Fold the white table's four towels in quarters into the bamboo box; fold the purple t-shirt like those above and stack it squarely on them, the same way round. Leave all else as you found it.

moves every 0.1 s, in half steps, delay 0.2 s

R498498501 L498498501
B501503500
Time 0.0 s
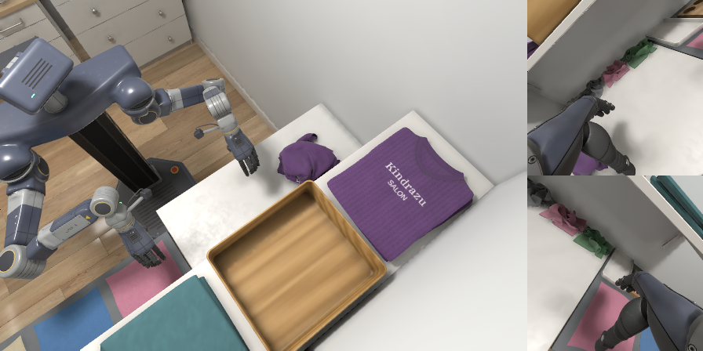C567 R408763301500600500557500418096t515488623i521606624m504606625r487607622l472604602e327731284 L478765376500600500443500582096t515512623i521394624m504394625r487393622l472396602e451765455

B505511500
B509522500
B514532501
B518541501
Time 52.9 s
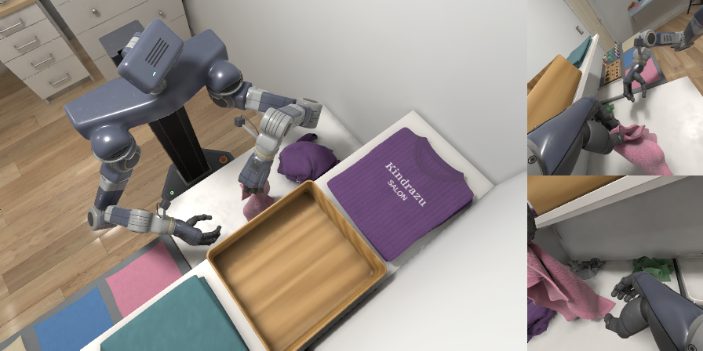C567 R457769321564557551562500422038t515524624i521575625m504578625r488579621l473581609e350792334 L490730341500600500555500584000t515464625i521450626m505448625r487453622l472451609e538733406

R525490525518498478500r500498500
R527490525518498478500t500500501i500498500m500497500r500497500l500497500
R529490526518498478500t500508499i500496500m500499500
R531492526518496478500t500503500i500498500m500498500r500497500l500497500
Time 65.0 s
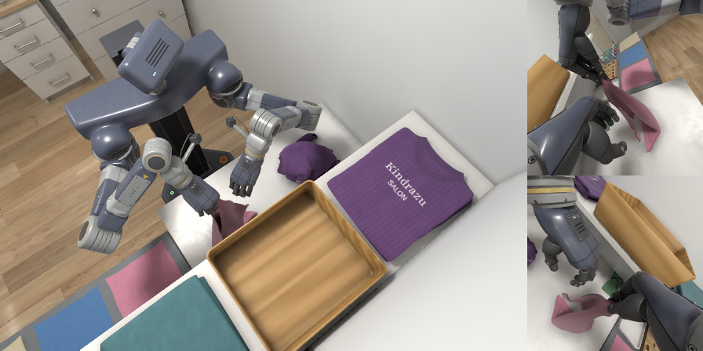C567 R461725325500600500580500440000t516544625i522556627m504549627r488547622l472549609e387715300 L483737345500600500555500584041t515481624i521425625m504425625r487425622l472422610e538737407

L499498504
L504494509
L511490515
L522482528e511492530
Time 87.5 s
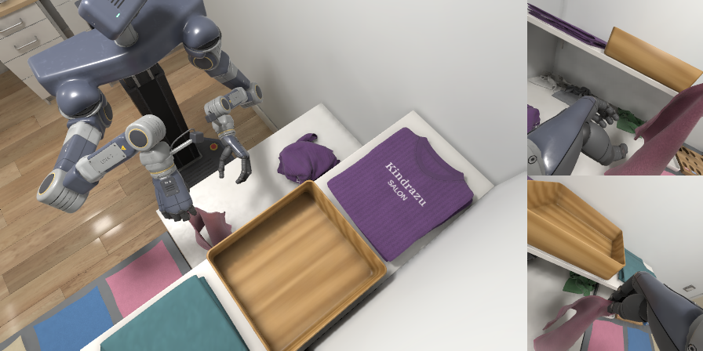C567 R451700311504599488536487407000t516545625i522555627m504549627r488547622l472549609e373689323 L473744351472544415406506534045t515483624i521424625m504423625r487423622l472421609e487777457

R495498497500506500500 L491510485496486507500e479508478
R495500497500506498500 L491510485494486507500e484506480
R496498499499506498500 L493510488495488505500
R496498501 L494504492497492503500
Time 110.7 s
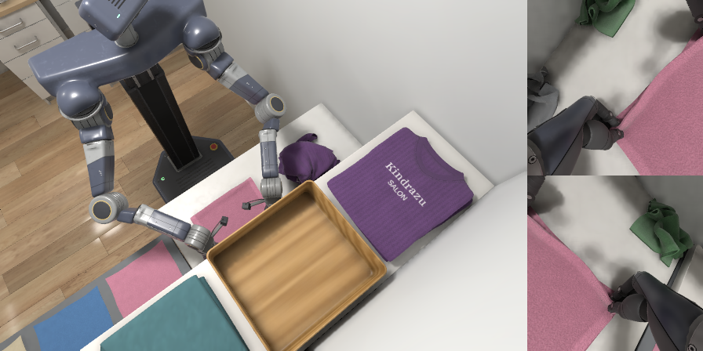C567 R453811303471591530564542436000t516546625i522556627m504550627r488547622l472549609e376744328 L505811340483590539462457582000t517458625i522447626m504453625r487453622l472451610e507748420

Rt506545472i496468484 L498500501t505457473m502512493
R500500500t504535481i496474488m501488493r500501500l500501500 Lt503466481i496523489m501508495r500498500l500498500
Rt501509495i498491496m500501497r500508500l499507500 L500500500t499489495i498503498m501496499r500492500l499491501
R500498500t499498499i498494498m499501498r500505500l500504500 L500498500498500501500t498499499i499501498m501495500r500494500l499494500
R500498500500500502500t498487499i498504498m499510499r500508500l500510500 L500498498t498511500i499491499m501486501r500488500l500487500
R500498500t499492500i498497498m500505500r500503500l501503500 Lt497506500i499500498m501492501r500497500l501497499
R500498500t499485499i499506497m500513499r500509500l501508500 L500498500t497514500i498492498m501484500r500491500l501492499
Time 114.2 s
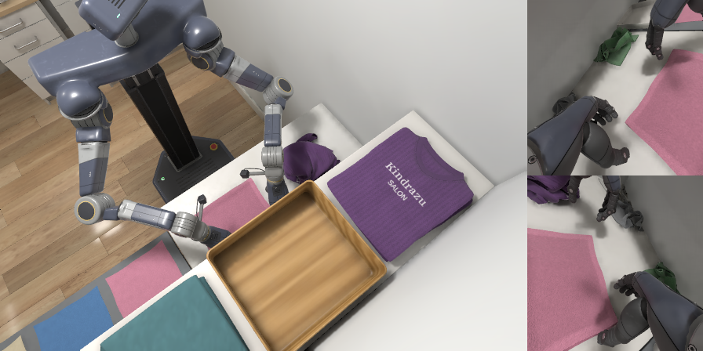C567 R458795313484599504597517483086t515496624i521597626m504597625r487597622l472598606e364744327 L508789348496599515480484597059t515490624i521416625m504416625r487416622l472413609e515749443

R507498531502470492500t500498500i500502500m500503500r500503500l499503498 L495478530494514499500t500502500i500499500m500498500r500498500l500499500
R507500529502470492500 L494478532494514501500
R507500529502472492500t500498500i500501500m500502500r500502500l500502499 L494478533494514501500i500498500l500499500e504498534
R509500531501472494500i500501500l501500500 L493478535496514501500l500499500
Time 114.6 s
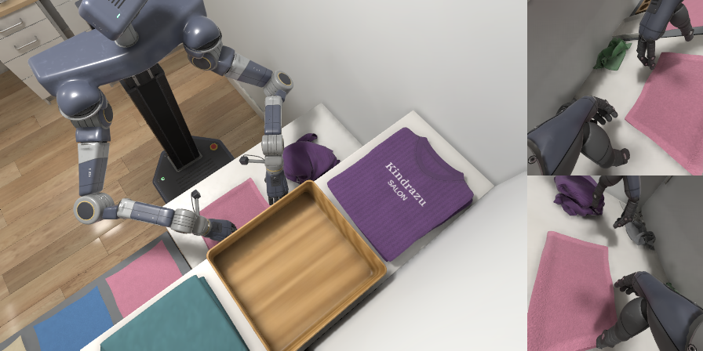C567 R460795319489599500599511506094t515492624i521602626m504601625r487602622l472600604e364746328 L507785354499599510490490599062t515492624i521415625m504414625r487414622l473412609e515751450

R511500531501472494500t500498500i500502500m500502500r500502500l501500500 L493476537496516501500t500502500i500498500m500498500r501499500l500498499
R511502531502472492500l500501499 L492476539494516501500
R510504533502470492500t500498500i500502500m501503500r500502500l499502499 L492478539494514501500i500498500r500498500
R510504533501470494500l500501500 L490478539494514501500
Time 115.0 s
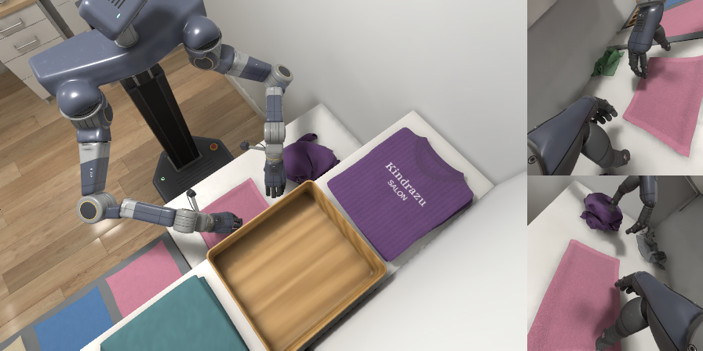C567 R462795325493600499597507525096t515491624i521603625m503603625r487603622l473601604e365747329 L506780360499600507500493600064t515493624i521413625m504413625r487413622l473411609e515751457

R511504531501472494500t500498500i500503499m500502500r500502500e520500501 L490478541496514499500t500502500m500499500r500498500l499496499
R512506528503474495500l500501499e518500500 L490480539496512499500
R510506525501478494500 L492482533496512501500
R506502518501486496500 L494486523498508501500
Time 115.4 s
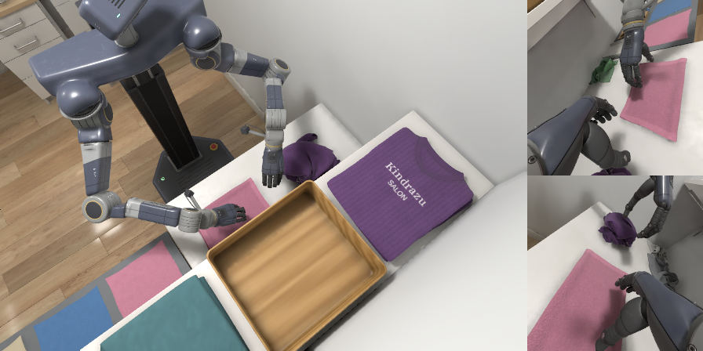C567 R465797333499600500588501548096t515489623i521606624m504606626r487606622l472603603e369749330 L504775370500600502512498599068t515495624i521412625m504412625r488411622l473411609e513752467

R501500513500490498500 L497492514500504500500
Rl500501500 L496496507500502500500
hold
R498500500
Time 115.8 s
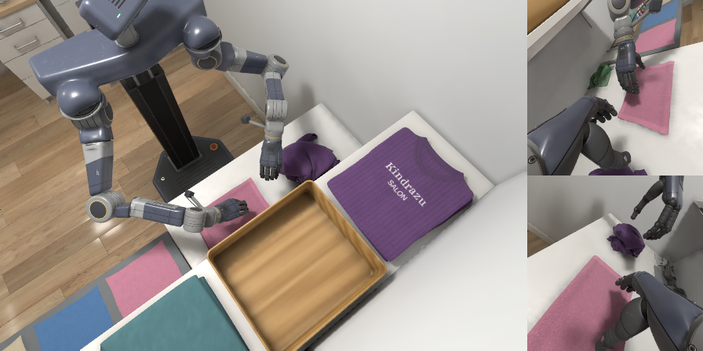C567 R467797336501600501582499557096t515488623i521606624m504606626r487607622l472604602e371749330 L503773374500600500517500599069t515496624i521412625m504411625r488410622l472409609e512753470

hold
hold
hold
L498500500
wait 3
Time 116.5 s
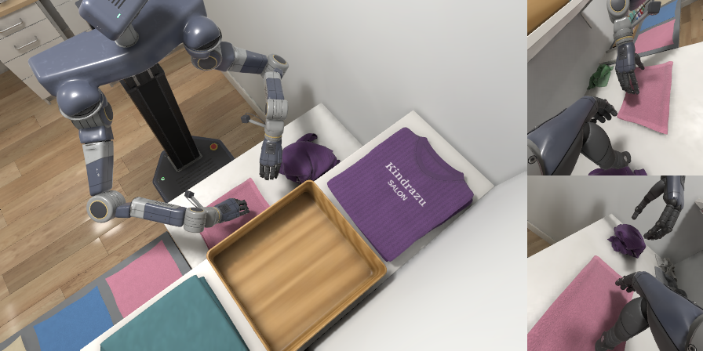C567 R467798336501600501582499557096t515488623i521606624m504606626r487607622l472605602e371750330 L503773374500600500517500598069t515496624i521412625m504411625r488410622l472409609e512753470

R500504502
R503510503
R505520505
R507528506
R505536505500500498500
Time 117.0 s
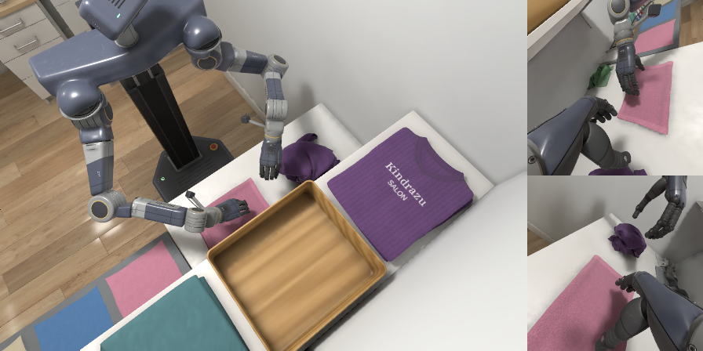C567 R468800337501600501582499557096t515488623i521606624m504606626r487607622l472605602e372751331 L503773374500600500517500599069t515496624i521412625m504411625r488410622l472409609e512753470

R503540503
R500538502
R500532502e507506506
R498522501
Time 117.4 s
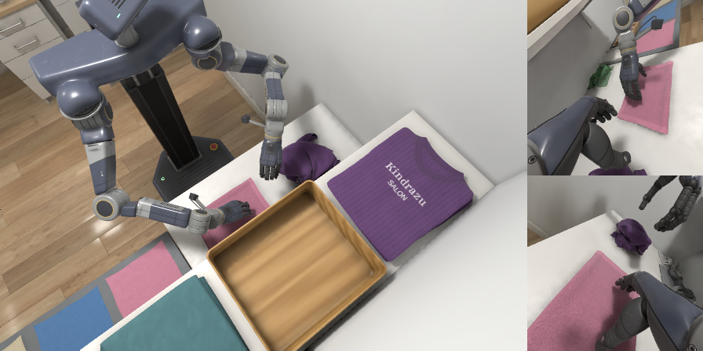C567 R469808337501600501582498557096t515488623i521606624m504606626r487607622l472605602e373753333 L503773374500600500517500599069t515496624i521412625m504411625r488410622l472409609e512753470

R498512500
hold
hold
hold
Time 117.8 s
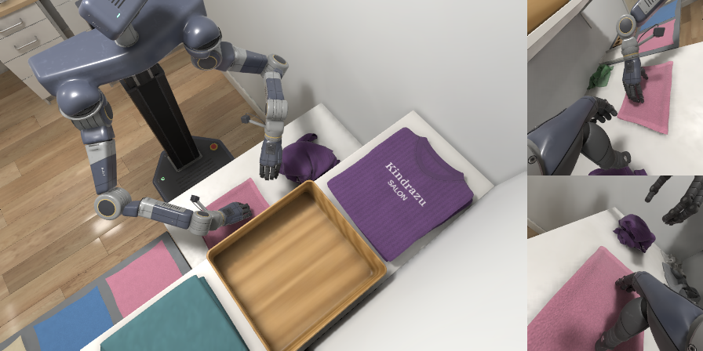C567 R469812337502600501582498557096t515488623i521606624m504606626r487607622l472605602e373755334 L503773374500600500517500599069t515496624i521412625m504411625r488410622l472409609e512753470

hold
hold
R498500501
R498502501
R498504501
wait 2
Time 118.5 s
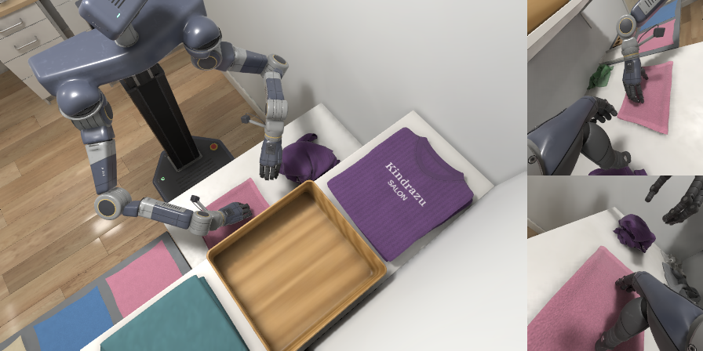C567 R469813337502600501582498557096t515488623i521606624m504606626r487607622l472605602e373755335 L503773374500600500517500599069t515496624i521412625m504411625r488410622l472409609e512753470

R500502502
Rt501500500
R498502501
R498502501
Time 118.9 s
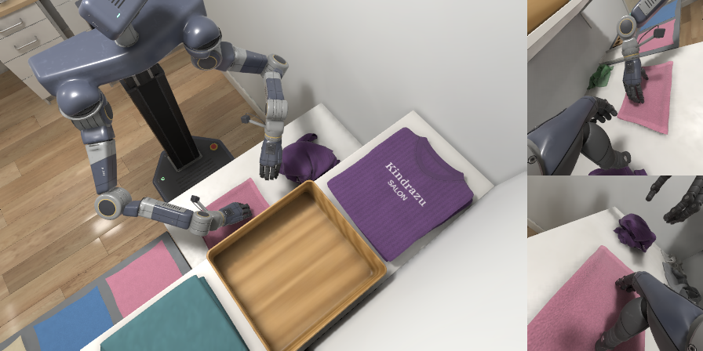C567 R469813337502600501582498557096t515487623i521606624m504606626r487607622l472605602e374755335 L503773374500600500517500599069t515496624i521412625m504411625r488410622l472409609e512753470

R498502501
R498502501
R498504501
Rt501501500
Rt501504501i500497501m501498499r500497500l500498501
Rt501505501m501497499
Rt501507502i500496501m500496500r500497500l500498501
R498504501t500512503i500495502r500494500l500495503
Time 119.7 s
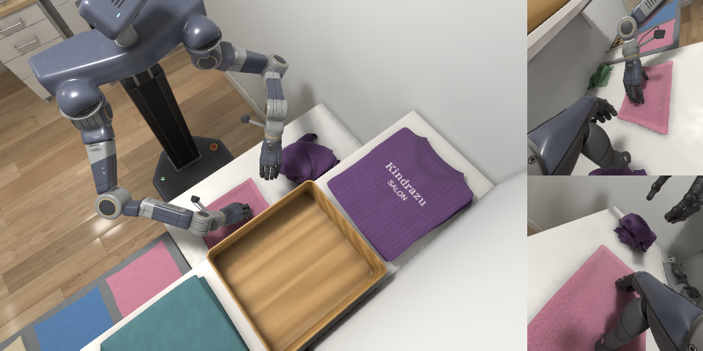C567 R469814337502600501582498557096t515488623i521605625m504605625r487605622l472603603e373755335 L503773374500600500517500599069t515496624i521412625m504411625r488410622l472409609e512753470

Rt500525504i499489503m500494502r500494500
Rt501538501i499482503m500490501
Rt503549496i499476503m500487501
R498506501t503543492i500479501m500489500r500498500
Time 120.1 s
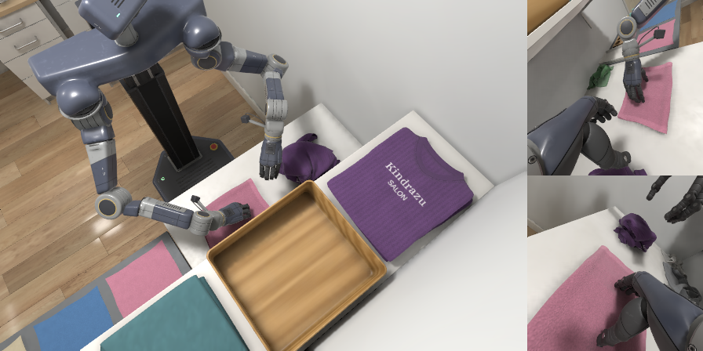C567 R469813337502600501582498557077t514505626i521595627m504599626r487598622l472598606e374755335 L503773374500600500517500599069t515496624i521412625m504411625r488410622l472409609e512753470

R498506501t503528491i500483498m500491499r500496500l500497501
Rt500502498i500493498m500497499
Rt499474505i500505498m500503500
Rt498460505i501512498m500506500r500499500l500498501
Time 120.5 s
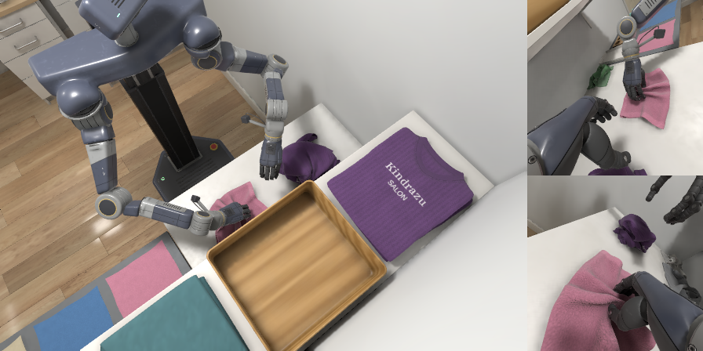C567 R469813338502600501582497557025t517543620i520580627m504586625r487595622l472595607e374756335 L503773374500600500517500599069t515496624i521412625m504411625r488410622l472409609e512753470

Rt499461502i501513498m500506500l500500501
Rt499468498i501511498m500505500
Rt500477497i500507499
Rt500485498m500502501
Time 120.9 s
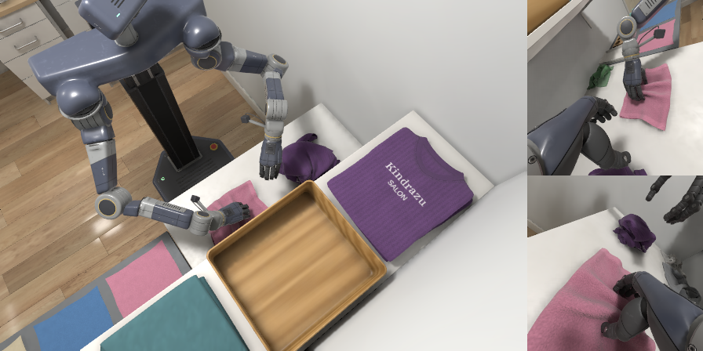C567 R469813337502600501582498557075t515502624i521593625m504592625r487594622l472594607e374755335 L503773374500600500517500599069t515496624i521412625m504411625r488410622l472409609e512753470

Rt500502500i500497500m500498500r500497500l500499500
Rt501523503i500488501m500495500r500493500l500496501
R498504500t502543500i499478501m500490500
Rt503554492i499472499m500486499r500495500l500499500
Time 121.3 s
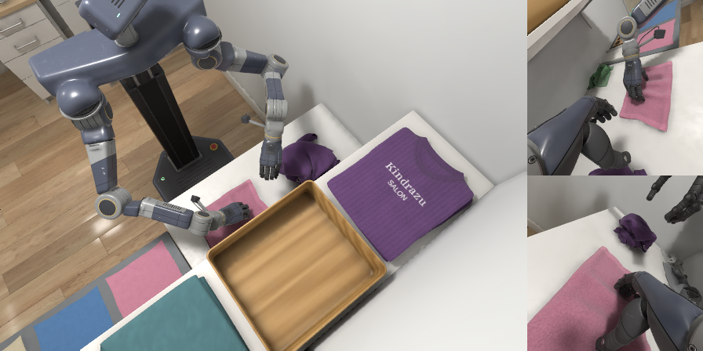C567 R469814337502600501582498557081t515496624i521592625m504592625r487591622l473589609e373755335 L503773374500600500517500599069t515496624i521412625m504411625r488410622l472409609e512753470

R498506501t503545488i499477496m500486498r500494500l499498499
Rt503528489i500478495m500482498r500487500l499491499
Rt501511495i500483496m500485499r500486500l499489499
Rt499500500i500490499m500494500r500492500l499495500
